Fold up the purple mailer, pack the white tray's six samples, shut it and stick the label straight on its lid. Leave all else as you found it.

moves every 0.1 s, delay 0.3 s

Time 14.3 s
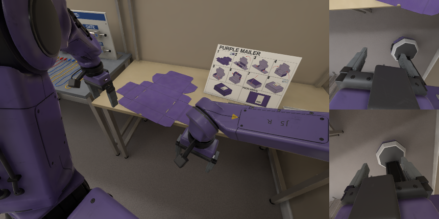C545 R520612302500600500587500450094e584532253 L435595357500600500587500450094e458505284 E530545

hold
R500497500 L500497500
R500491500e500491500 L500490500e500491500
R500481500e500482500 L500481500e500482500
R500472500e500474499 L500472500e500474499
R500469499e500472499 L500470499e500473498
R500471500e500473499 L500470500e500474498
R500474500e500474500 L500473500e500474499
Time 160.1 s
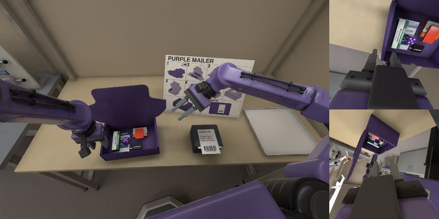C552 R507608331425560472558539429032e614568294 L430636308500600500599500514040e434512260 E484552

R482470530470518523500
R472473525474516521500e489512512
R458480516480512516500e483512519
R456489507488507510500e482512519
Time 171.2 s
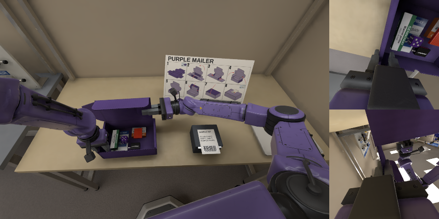C552 R471623344401499485515500401008e592593311 L430645308500600499599500514030e433517267 E484552

L473487508493475473500
L469492509492473470496
L470492509492472470500
L472490509493472471496
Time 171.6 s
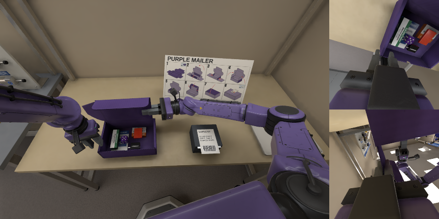C552 R471623345401499486514500401008e591593311 L426633309513599498595488529027e425512260 E484552

L472488511493472471500
L472489513492473471496
L475490516489475471500
L481492520485478470500
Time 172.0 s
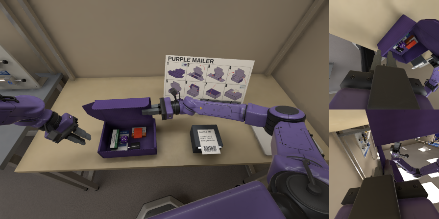C552 R471623344401499486514500401008e592593311 L416630312548588500571462559019e401520256 E484552

L488493525482482469500
L493494530479486469500
L496494532478488469500
L497494533477488468500
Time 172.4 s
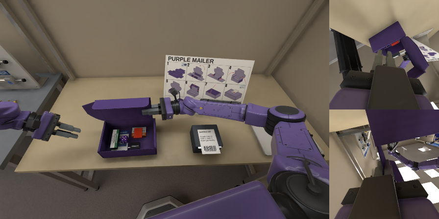C552 R471623344401499485515500401008e592593311 L408627318575566507534453582015e386533253 E484552

L497494533477488468500
L497494534477488468500
L502495534479489470500
L508496531481490473500
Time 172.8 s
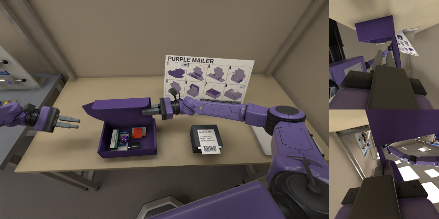C552 R471623344401499485515500401008e592593311 L406625329593536506505470595015e381554261 E484552

L510497522487493481500
hold
hold
hold
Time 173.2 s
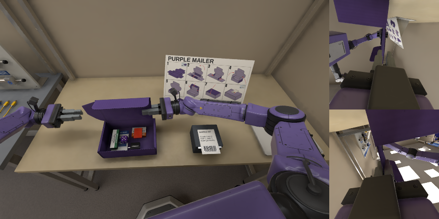C552 R471623344401499485515500401008e592593311 L406623340599505514487496599015e384576267 E484552

hold
hold
hold
hold
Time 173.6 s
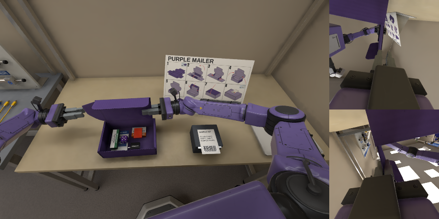C552 R471623344401499485515500401008e592593311 L407623342599500516484500599015e385581268 E484552

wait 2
L501499509500497500500
L503499517500495500500
L509500517500496500500
L514500510500499500500
L518501503500502500500
L517500500500503500500
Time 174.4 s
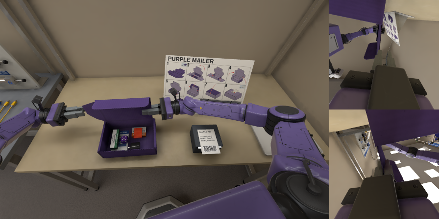C552 R471623344401499485515500401008e592593311 L407622344598500518482500598015e386581269 E484552

L513500493500504500500
L509500487500505500500
L509500482500506500500
L511499481500507500509
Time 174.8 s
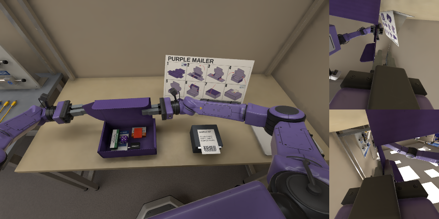C552 R471623344401499485515500401008e592593311 L413623347598500518482500598015e388581271 E484552

L516500484500506500500
L520500487500504500517
L524500491
L526500493500500500513
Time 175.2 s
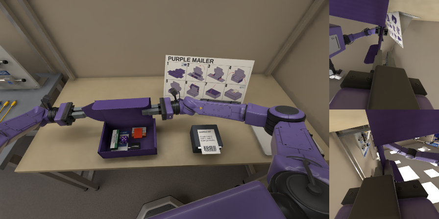C552 R471623344401499485515500401008e592592311 L416623342599500511489500599020e386577269 E484552

Re500500500 L528499495e502482502
Re501503498 L529500496500500500507
L529499501
L528500505500500500490
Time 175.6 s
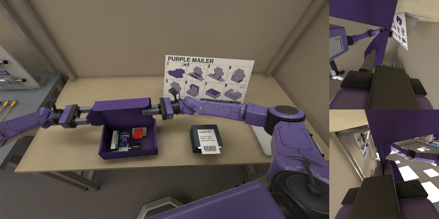C552 R471623344401499484516500401008e592592311 L423623338600500508492500600049e385572269 E484552

L523500509
L517500511500500500485
L509500510500500500500
L503500507500500500469
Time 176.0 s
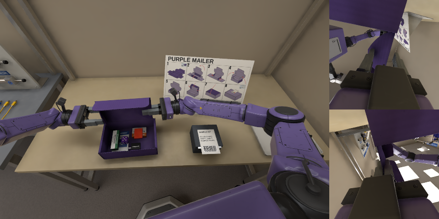C552 R471623344401499485515500401008e592593311 L433623338600500508492500600046e387568271 E484552

hold
L499500502
hold
R499500499500500500516 L499500502500497500516
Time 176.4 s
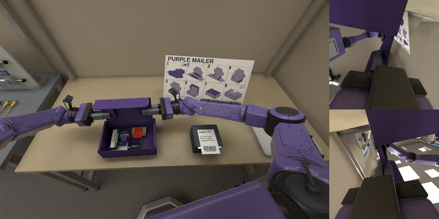C552 R471623344401499485515500401008e592593310 L437623341600500507493500600010e389569273 E484552

hold
R500500500
hold
R500500500500501500497
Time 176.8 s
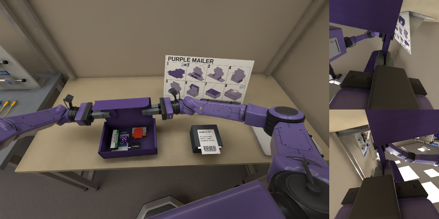C552 R471623344401499484516500401020e591593311 L437623341600500505495500600008e390570273 E484552

hold
hold
L500500501500500500497
L500500500500500500509
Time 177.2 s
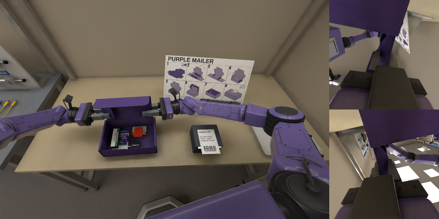C552 R471623344401499485515500401022e592593311 L437623341600500508492500600025e389569273 E484552

hold
R502500500500501500503 L498500499
R512500499500504499500 L488500497
R526500499500507499525 L474500494500500500526
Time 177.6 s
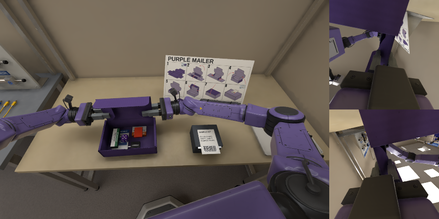C552 R471623344401499485515500401022e592593310 L437623342600500508492500600024e390569273 E484552

R544500499500506500500 L456500492
R552500499502503500500 L448498491498500500500
R542500495513496497500 L458493495487500499500
R525501489526491493500 L477487500474500498508
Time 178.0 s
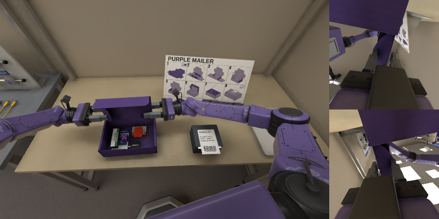C552 R475623344401500489511500401050e595592308 L434623340600500508492500600050e388570271 E484552

R510502484535487490500e507488497 L492483505465500497500
R506503484539486489500 L497481506462500497509
R506503484539485489500 L497481505462500497500
R507502485539485489500 L497481504461500497508
